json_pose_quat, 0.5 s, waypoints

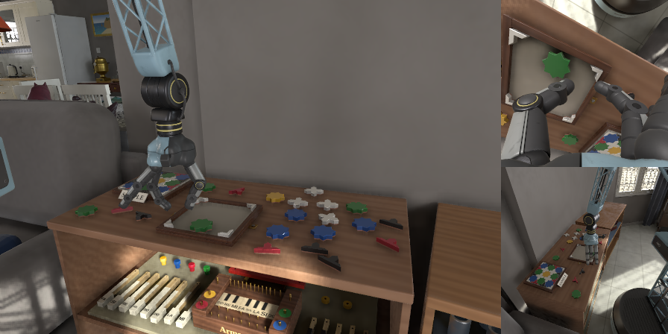R 515 -259 76, 1 0 -100, -4 100 0, 34, tips 0 -29 176, 30 125 157, 0 28 178, -30 125 157. Base. Camera -278 -477 422, 95 4 -31, 3 -100 -4
{"arm": {"position": [0.515, -0.259, 0.076], "rotation": [0.003, -0.018, 1.000, 0.001], "gripper": 0.034, "thumb": [0.000, -0.029, 0.176], "index": [0.030, 0.125, 0.157], "middle": [0.000, 0.028, 0.178], "ring": [-0.030, 0.125, 0.157]}, "base": [0.000, 0.000, 0.000]}

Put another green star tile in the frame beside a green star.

{"arm": {"position": [0.572, -0.071, 0.079], "rotation": [0.004, -0.008, 1.000, 0.001]}}
